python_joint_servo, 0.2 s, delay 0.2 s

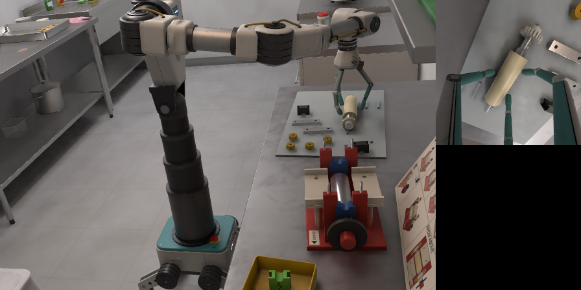R joints 84 9 -90 61 -96 86 55, 601 65 40, 0 0 -100, -100 5 0, 73, tips 0 -43 199, 37 21 200, -37 22 199. Torso joints 385. Base. Camera 590 -1459 727, -26 85 -46, 97 22 -13
arm.servo_j([1.466, 0.164, -1.575, 1.073, -1.674, 1.494, 0.966])
arm.gripper.move(0.073)
arm.move_thumb(0.000, -0.043, 0.199)
arm.move_index(0.037, 0.021, 0.200)
arm.move_middle(-0.037, 0.022, 0.199)
torso.move(0.385)
base.move(0.000, 0.000, 0.000)

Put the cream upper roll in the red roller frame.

arm.servo_j([1.443, 0.161, -1.586, 1.061, -1.686, 1.469, 0.952])
arm.gripper.move(0.063)
arm.move_thumb(0.000, -0.037, 0.199)
arm.move_index(0.033, 0.018, 0.200)
arm.move_middle(-0.033, 0.020, 0.199)
